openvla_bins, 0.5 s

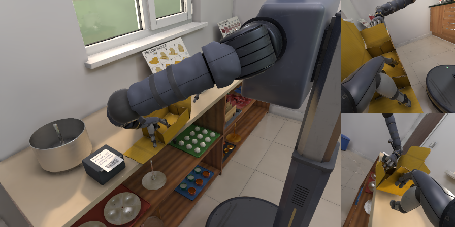R 107 -74 1167, -29 94 18, -75 -11 -66, 42, tips 15 19 124, 24 75 126, 7 75 125, -10 41 66, -21 39 59. L -38 104 1019, 49 77 40, -55 63 -54, 96, tips 15 12 123, 24 -106 124, 6 -106 125, -10 -41 67, -23 -38 61. Base. Camera 1433, -8 -85 -52

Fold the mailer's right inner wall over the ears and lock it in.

141 130 142 110 142 141 113 128 128 128 128 128 128 127 129 128 128 128 128 128 128 128 128 128 128 128 128 128 255 128 128 128 128 128 128 128 128 128 128 128 128 128 128 127 128 128 128
